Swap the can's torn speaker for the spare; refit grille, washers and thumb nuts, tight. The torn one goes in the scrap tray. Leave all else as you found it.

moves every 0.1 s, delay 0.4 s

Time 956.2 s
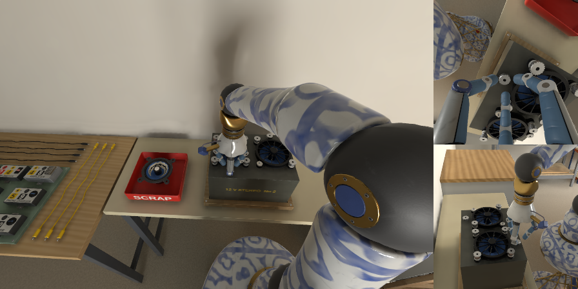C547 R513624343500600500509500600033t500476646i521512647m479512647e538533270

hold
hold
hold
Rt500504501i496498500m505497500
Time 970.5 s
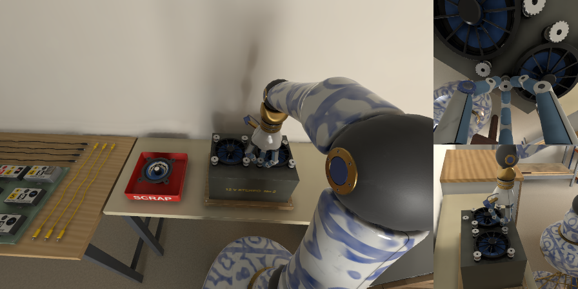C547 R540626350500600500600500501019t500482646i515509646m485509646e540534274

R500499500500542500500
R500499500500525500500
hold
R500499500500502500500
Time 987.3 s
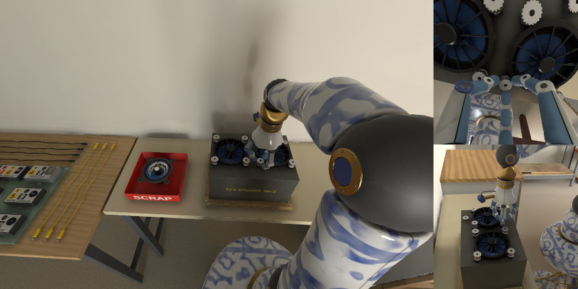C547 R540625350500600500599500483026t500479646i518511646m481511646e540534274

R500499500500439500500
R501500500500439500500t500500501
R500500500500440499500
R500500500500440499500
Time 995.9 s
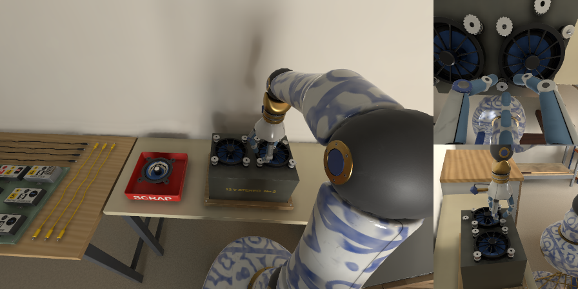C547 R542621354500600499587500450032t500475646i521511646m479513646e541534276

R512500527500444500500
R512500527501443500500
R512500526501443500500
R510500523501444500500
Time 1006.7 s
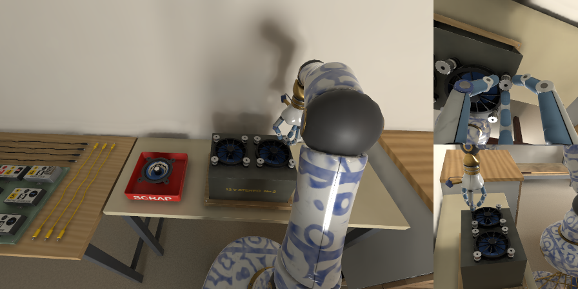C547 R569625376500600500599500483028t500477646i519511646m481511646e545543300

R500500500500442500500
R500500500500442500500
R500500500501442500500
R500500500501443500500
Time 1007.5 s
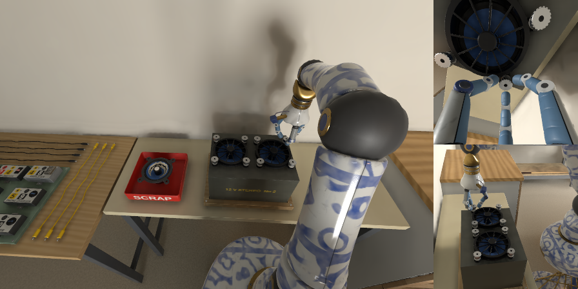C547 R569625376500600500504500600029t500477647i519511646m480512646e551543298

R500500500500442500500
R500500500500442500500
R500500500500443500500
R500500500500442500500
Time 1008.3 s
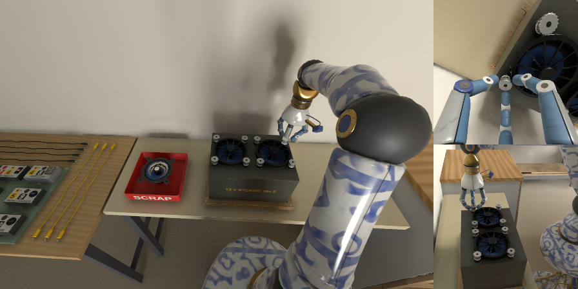C547 R569625376500600500400500493029t500477647i519511646m480512646e557543297

R500500500500491500500
hold
hold
Rt500503500i498499500m502499500
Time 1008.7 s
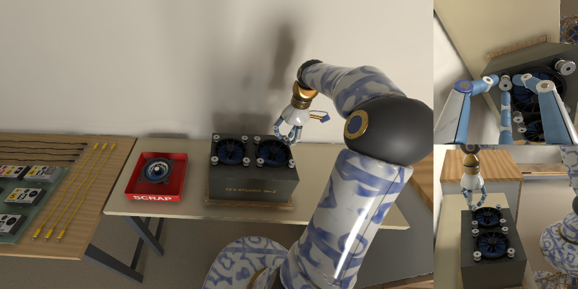C547 R569625376500600500424500435029t500477647i519511646m480512646e560544297

R500501500t500505500i496498500m504498500
R500501500500501500500t500505500
R500501500t500505500i496498500m504498500
R500501499500502500500t500499500i496498500m499500500
R500501499500504500500t500504498i496497498m504497498
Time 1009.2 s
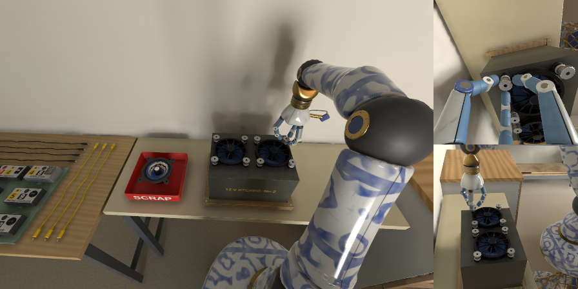C547 R569625376500600500429500429027t500479647i519511646m481511646e560544297

R500501500500510500500t500508496i491495495m510494495
R500500500500518501500t500511495i490494494m512493494
R500500500500534501500t500508497i492496496m509494496
R500500500500549500500i492497496
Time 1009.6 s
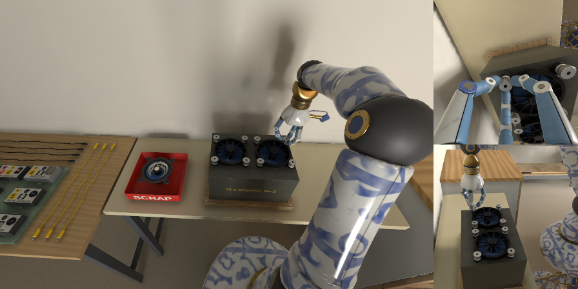C547 R569625376500600500428500431022t500480647i516509647m482510647e560544297

R500500500500557500500i491497496m509493495
R500500500500558500500t500509496i489496495m510492494
R500500500500558500500i488495494m511491494
R500500500500558500500t500510495i487494493
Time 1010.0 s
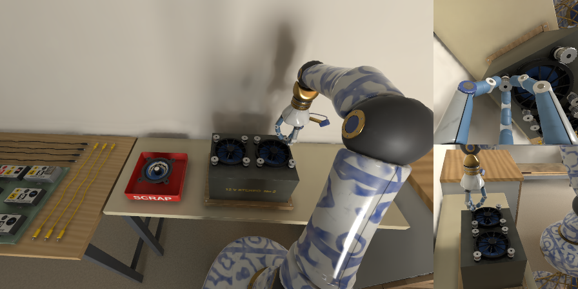C547 R569625376500600500407499462020t500482646i515508646m484510646e559544297

R500499500500558500500m511491494
R500499500499558500500
R500499500500558501500i487495494
R501500500500558500500
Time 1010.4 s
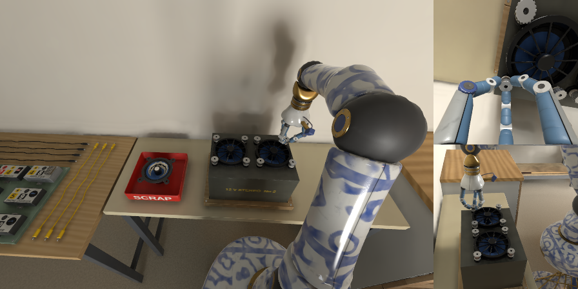C547 R569625376500600500410500544019t500483646i515508646m484510646e556543297

R501499500500558500500
R500499500500558500500
R500499500500558500500
R501500500500558500500
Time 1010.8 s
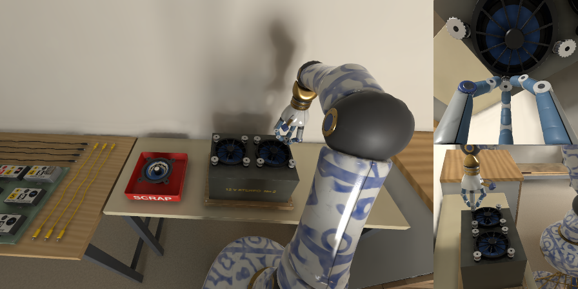C547 R569625375500600500474500597019t500483646i515508646m484510646e552543298

R501500500500558501500
R501499499500558500500
R500499499500558500500
R500499499500557500500
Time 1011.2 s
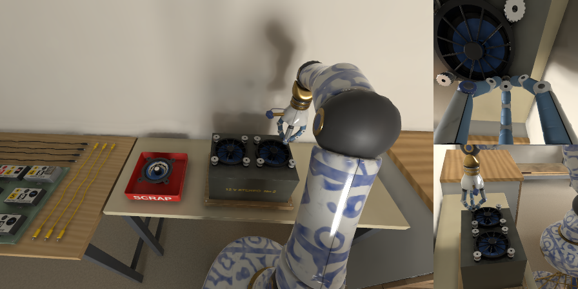C547 R569625376500600500555500583019t500483646i515509646m485510646e549543299

R500499499500558500500
R500500499500558500500
R500500499500558500500i486495493m510490494
R500499499500558501500
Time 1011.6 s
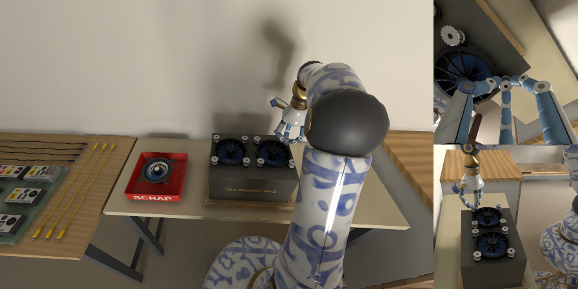C547 R569625376500600500599500514019t500483646i516508646m485510646e546543300

R500499500500558501500
R500499500500557500500
R500499500499551500500
R499499499500542500500
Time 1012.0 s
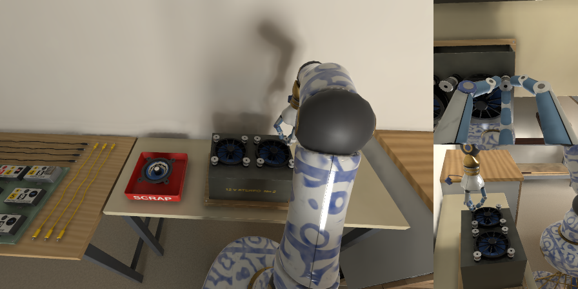C547 R569626376500600500576500435019t500482646i516508646m485509646e543544301

R500499500500524500500
R500499500500509500500
hold
hold
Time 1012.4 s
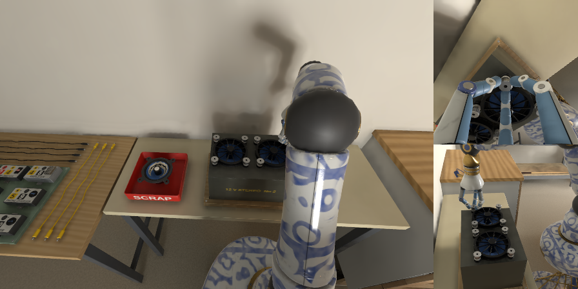C547 R569625376500600500509500400019t500482646i515509646m484509646e539545302

R499499500500499500500t500508497i490496496m508493496
R499498500500497500500t500503499i497499499m503498499
R500498500500490500500t500499500i501500500m499500500
R500498499500480500500t500499500i501500500m499501500
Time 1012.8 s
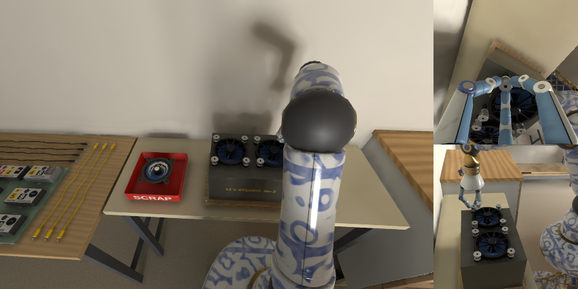C547 R569625376500600500494500400019t500482646i515509646m484509646e538545302

R500498499500464500500t500498499i501501499m499501499
R499499500500450500500t500498499i501501499m499501499
R500500500500444500500
R500500500500442500500t500499500
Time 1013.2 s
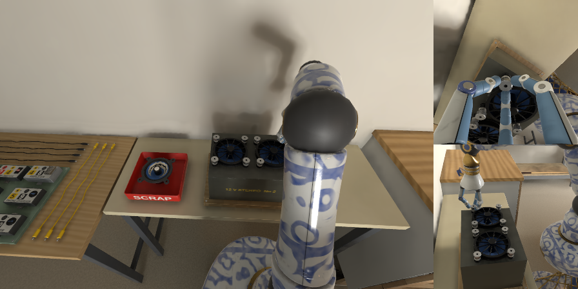C547 R569625376500600500505500400023t500481647i516510646m483510647e538545302

R500499500501442500500i501500500
R500499500501442500500m499500501
R500500500500442500500t500499501i502501501
R500500500500442500500m499501501
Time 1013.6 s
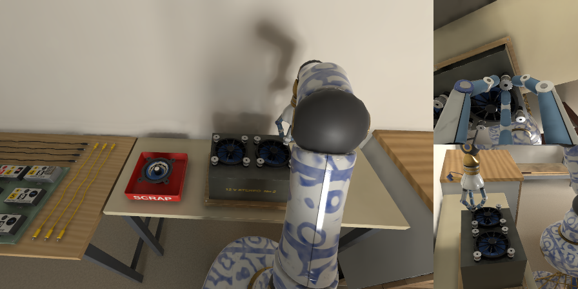C547 R569625376500600499569500428026t500479646i517511646m482511646e541544301

R500500500500442500500
R501500499500442500500
R501500500500442500500
R500500500500442500500
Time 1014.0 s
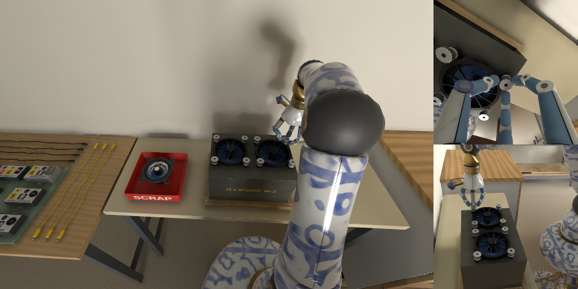C547 R569625376500600500600500504028t500478646i519511646m481511647e545543300

R500499500500443500500
R500499500500442500500
R500500500500442500500
R500500500500443500500
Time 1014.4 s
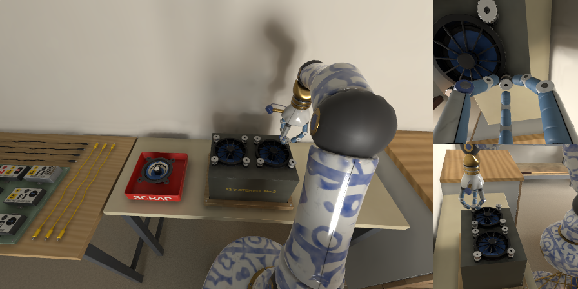C547 R569625376500600500571500571029t500477647i519511646m481511647e548543299

R500500500500443500500
R500500500500442500500
R500500500500442500500
R500500500501442500500
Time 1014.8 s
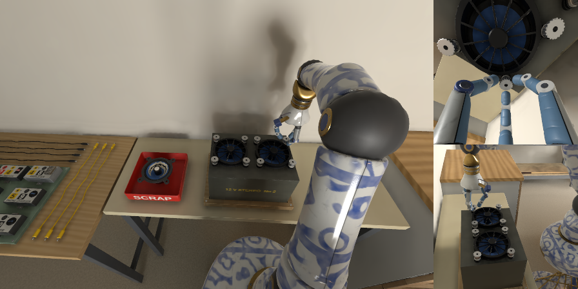C547 R569625376500600500484500599029t500477647i519511646m481512647e551543299

R500500500501442500500
R500499499500442500500
R500499500500442500500
R500500500500443500500
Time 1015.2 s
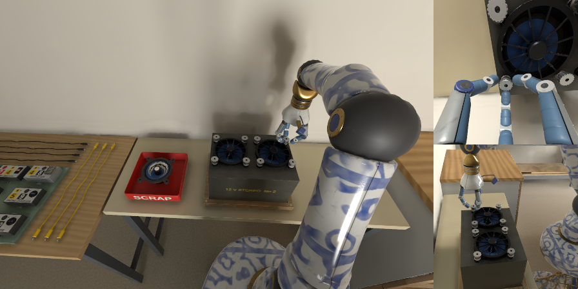C547 R569625376500600500416500553029t500477647i519511646m481512647e554543298

R500500500500449500500
R500500500500458499500
R500500500500475500500
hold
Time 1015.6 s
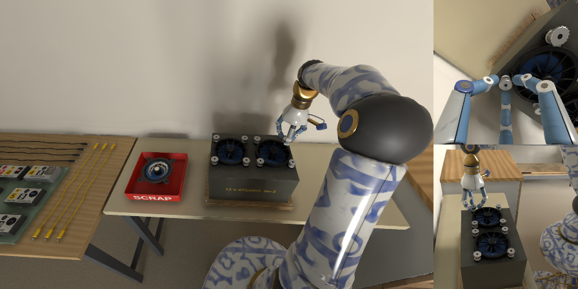C547 R569625376500600500404500472029t500477647i519511646m481512647e558543297

hold
hold
R500500500t500505500i496498500m505497500
R500501500
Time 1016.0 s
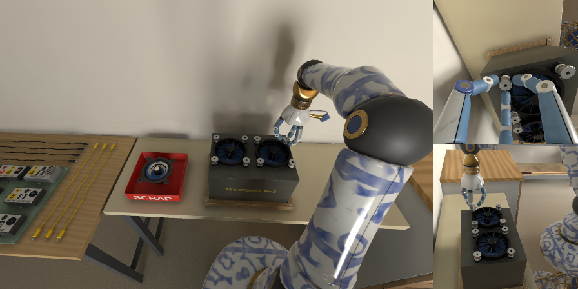C547 R569625376500600499429499429029t500477647i519511646m481512647e560544297

R500502500500501500500t500505500i496497500
Rt500501500i496497500m501499500
R500501499500502500500t500503499i498499499m503498498
R500501500500503500500t500507497i493496497m509495496
R500501500500509500500t500511495i489494494m514492493
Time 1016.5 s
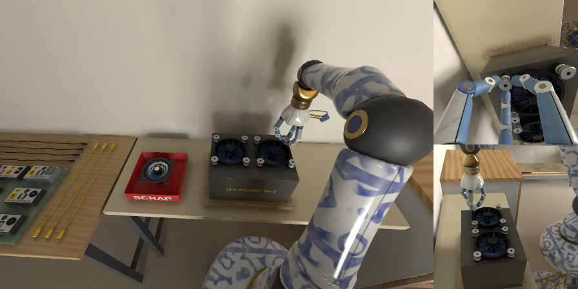C547 R569625376500600500429499429023t500481647i517510647m483510647e560544297

R500501500500519500500t500512494i487493493m515491492
R500500499500535500500
R500500499500549500500t500509496i489494494m511492494
R500500500500556500500t500508497i491495496m510493495
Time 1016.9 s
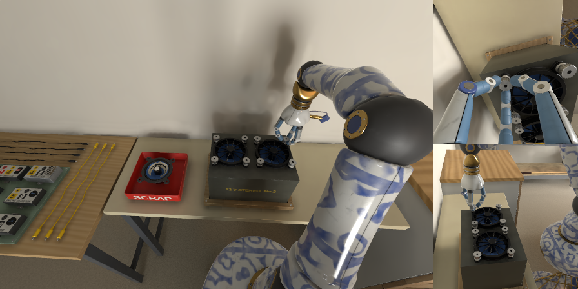C547 R569625376500600500426500432020t500482647i516509646m485510647e560544297

R500500500500558500500t500509496i489495495m511492494
R500500500500559500500t500511495i488494494m513491493
R500500499499558500500i487493493
R500500500500558501500
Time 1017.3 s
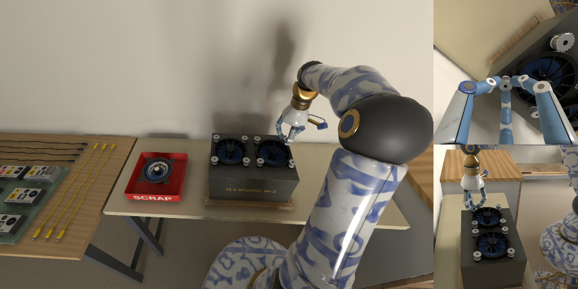C547 R569625376500600500402500482019t500482646i515509646m485509646e558544297

R500500500500558500500
R500500499500558500500
R500500500500558500500
R500500500500558501500
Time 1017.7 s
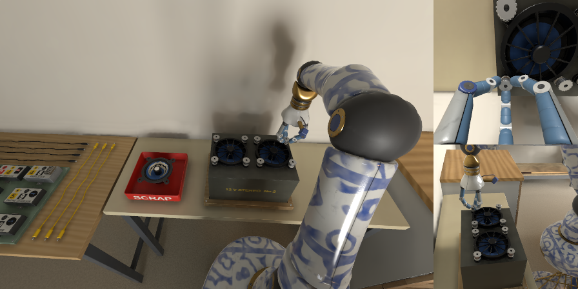C547 R569626376500600500421500562019t500483646i515509646m485509646e554543298

R500500500500558501500
R500500500500558500500
R500500500500558500500
R500500499500558500500
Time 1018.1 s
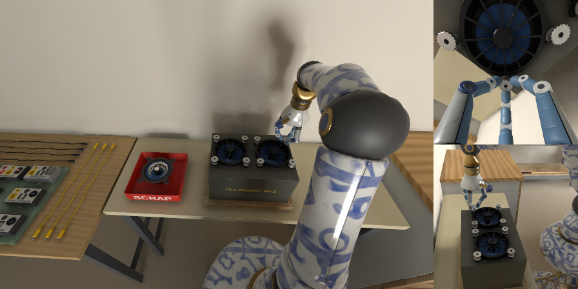C547 R569626376500600500495500600019t500483646i515509646m485509646e551543298

R500500499500557501500
R500500500500558501500
R500500500500558500500
R500500500499558500500
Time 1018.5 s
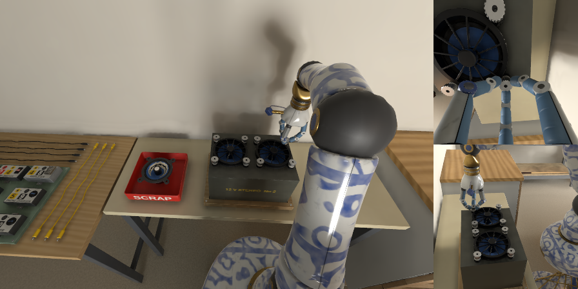C547 R569626376500600500571500570019t500483646i515509646m485509646e548543299

R500500500500558500500
R500500500500558500500i486494493m512490493
R500500499500558500500
R500500500500558500500
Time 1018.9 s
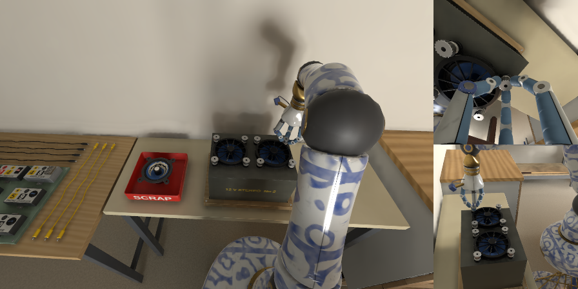C547 R569626376500600500600500493019t500483646i515509646m485509646e545543300

R500500500500556500500
R500500500500551500500
R500500500500542500500
R500500500500525500500
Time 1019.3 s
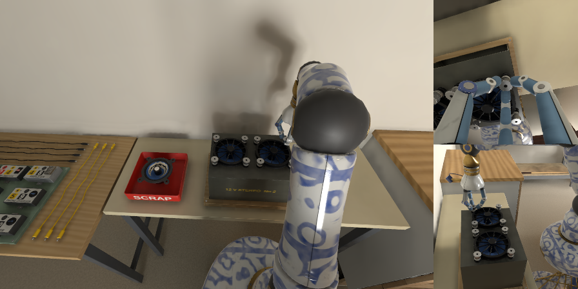C547 R569626376500600500561500421019t500482646i515509646m485509646e541544301

hold
Rt500507497i491495496m509493495
hold
Rt500506498i493496497m507495497
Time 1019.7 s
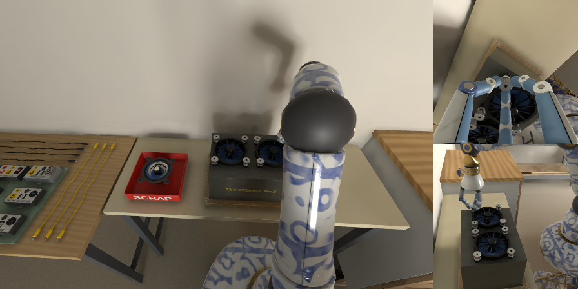C547 R569626376500600500498500400019t500482646i515509646m485508646e538545302

R500499500t500502499i498499499m503498499
R500499500500498500500t500500499i500501500m500501500
R500499500500490500500t500499500i501501500m499501500
R500498500500480500500t500498500i501501500m499501500
R500499500500464500500t500498500i502501500m498501500
R500499499500450500500t500497500i503501500
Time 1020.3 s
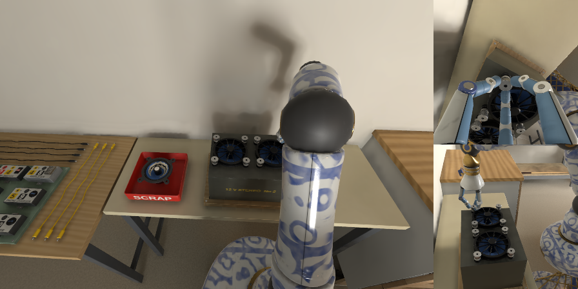C547 R569625376500600500495500400021t500482647i515510646m484509647e538545303

R500500500500443500500
R500500500500442500500i501500500m498501500
R501500500500442500500i501500500
R500499500501443500500
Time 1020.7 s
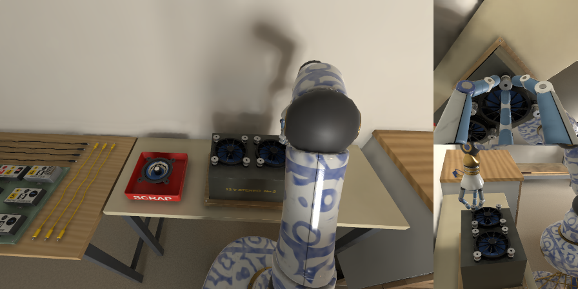C547 R569625376500600500534500406025t500479647i517511647m482510647e539545302

R500499500501442500500
R500500500500442500500
R500500500500442500500
R500500500500442500500
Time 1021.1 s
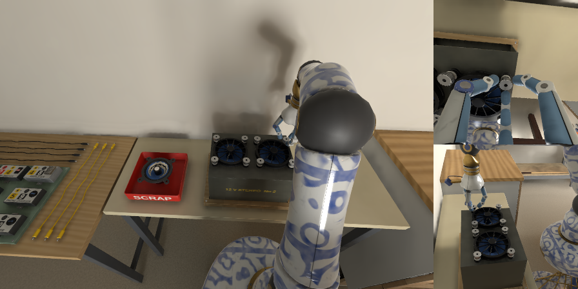C547 R569625376500600500593500463029t500477647i519512647m480511647e543544301

R500499499500442500500
R500500500500442500500
R500500500500442500500
R500500500500442500500
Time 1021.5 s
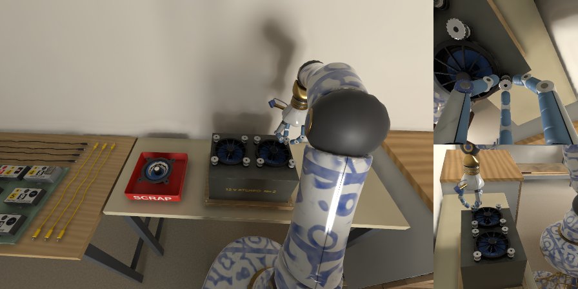C547 R569625376500600500589500545029t500477647i519512647m480511647e546543300

R500499500500442500500
R501500500500443500500
R501500500500442500500
R500500500500442500500
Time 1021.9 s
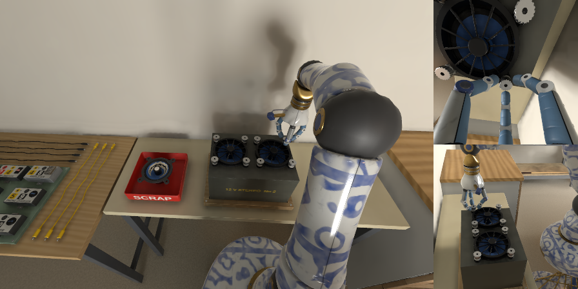C547 R569625376500600500525500597029t500477647i519512647m480511647e549543299

R500499500501442500500
R500500500501442500500
R500500499500443499500
R500500499500443499500
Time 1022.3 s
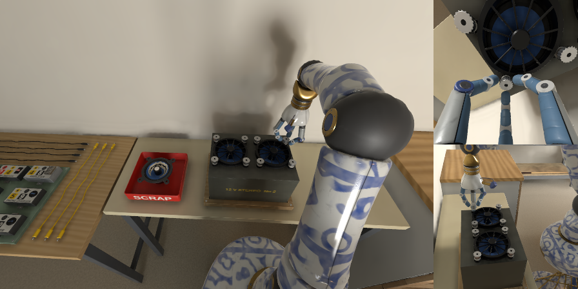C547 R569625376500600500444500583029t500477647i519512647m480511647e552543298

R500500500500442500500
R500500500500443500500
R500500500500449500500
R500500500500458500500e510501498
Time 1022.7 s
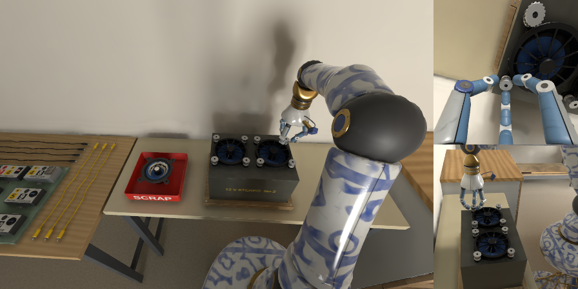C547 R569625376500600500403500524029t500477647i519512647m480511647e556543298

R500500500500475500500
hold
hold
hold
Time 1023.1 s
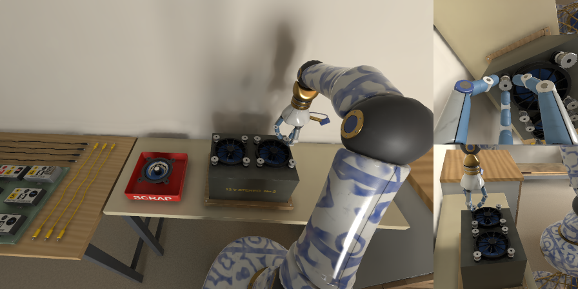C547 R569625376500600500415500447029t500477647i519512647m480511647e559544297

R500500500t500503500i498498500m504498499
R500501500t500505500i496497500m506497499
R500501500500501500500t500505500i496497500
R500501500t500505500i495497500m501500500
R500501500500502500500t500500499i498499500
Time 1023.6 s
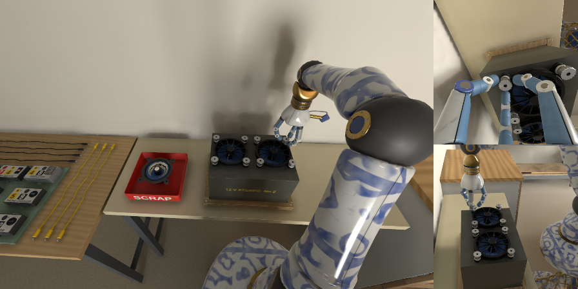C547 R569625376500600500429500429029t500477647i519512647m480511647e561544297

R500501500500503500500t500505498i495497497m506496497
R500501500500509500500t500509496i490494494m512493494
R500501500500519500500t500510496i488494494m513492494
R500500500500535500500t500508496i490496495m510493495
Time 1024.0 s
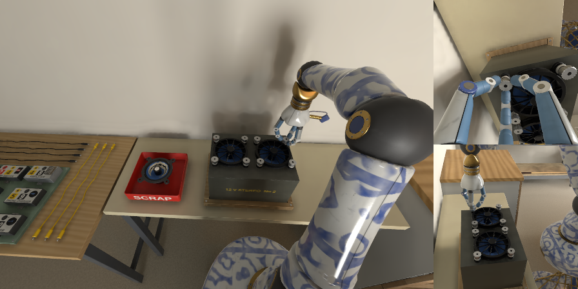C547 R569626376500600500428500430022t500481647i516509647m483510647e561544297

R500500500500549500500t500507497
R500500500500556500500t500508497i489496495m509492495
R500500500500558500500t500509496i488495494m511491494
R500500500500558500500t500510495i486494493m512491493
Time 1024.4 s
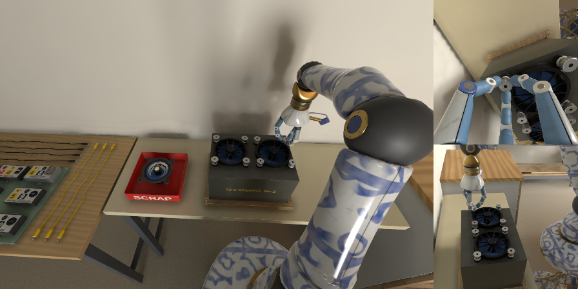C547 R569626376500600500415500447019t500483646i516508646m485510646e560544297

R500500500500558501500m513490493
R500500500500558501500
R500500500500558500500m512490493
R500499500500558500500i485494493
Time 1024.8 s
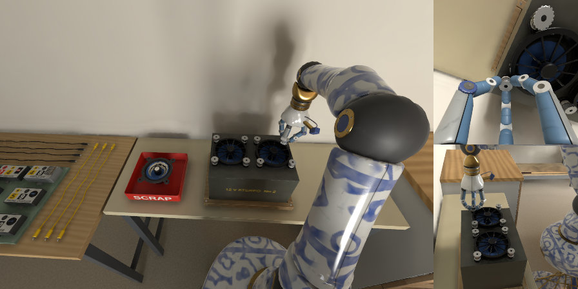C547 R569626376500600500401500514019t500483646i516508646m485510646e557544298

R500499500500558500500
R500500500500558500500
R500500500500558500500
R500500500500558501500
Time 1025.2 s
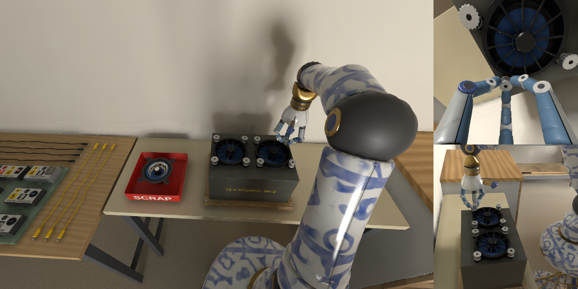C547 R569626376500600500454500589019t500483646i516508646m485510646e553543298

R501499500500558501500
R500499500500558500500
R500500499500558500500
R500500499500558500500
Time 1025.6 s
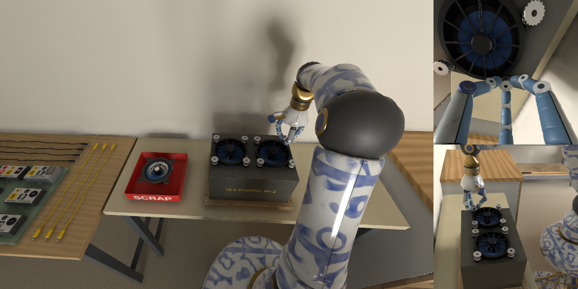C547 R569626376500600500536500593019t500483646i515508646m485510646e550543299

R500499500500558500500
R500499500500558500500
R500500499500558501500
R500500499500558501500
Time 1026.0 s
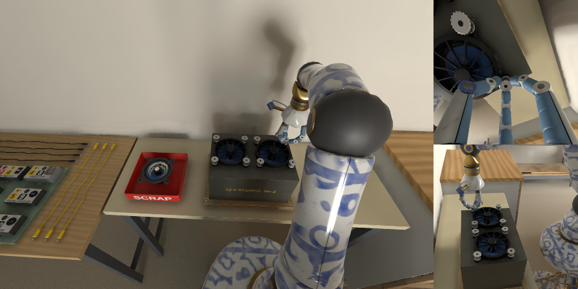C547 R569626376500600500594500535019t500483646i516508646m485509646e547543300

R500499499500558500500
R500499500499558500500
R500500500499557500500
R500500500500551500500
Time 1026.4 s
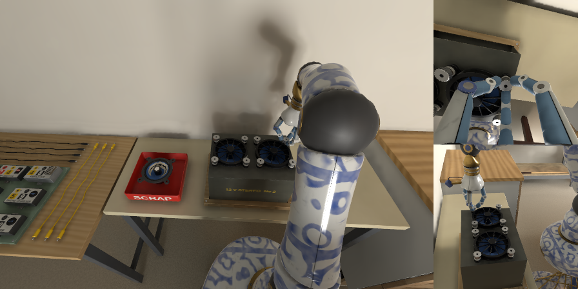C547 R569626376500600500588500453019t500482646i515508646m485509646e544544301

R500499499500542500500
R500499500500525500500
Ri485496493m512490494
Rt500507497i489498495m507492496
